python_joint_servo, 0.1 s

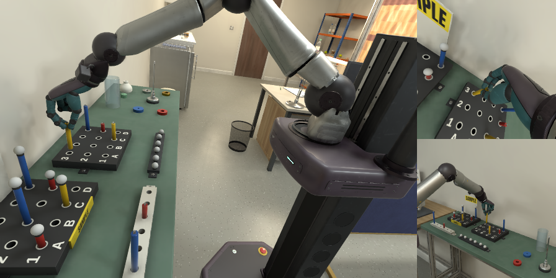R joints 29 56 35 74 -48 25 22, 727 -73 971, 0 0 -100, 100 -1 0, 2, tips 16 41 124, 22 56 122, 4 59 121, -10 40 66, -22 39 59. Torso joints 740. Base. Camera 455 516 1283, -17 -87 -47, -98 11 15
arm.servo_j([0.509, 0.970, 0.608, 1.291, -0.836, 0.431, 0.391])
arm.gripper.move(0.002)
arm.move_thumb(0.016, 0.041, 0.124)
arm.move_index(0.022, 0.056, 0.122)
arm.move_middle(0.004, 0.059, 0.121)
arm.move_ring(-0.010, 0.040, 0.066)
arm.move_little(-0.022, 0.039, 0.059)
torso.move(0.740)
base.move(0.000, 0.000, 0.000)

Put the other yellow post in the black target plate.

arm.servo_j([0.508, 1.005, 0.599, 1.266, -0.843, 0.413, 0.380])
arm.gripper.move(0.000)
arm.move_thumb(0.015, 0.054, 0.119)
arm.move_index(0.021, 0.050, 0.119)
arm.move_middle(0.004, 0.053, 0.118)
arm.move_little(-0.021, 0.039, 0.059)
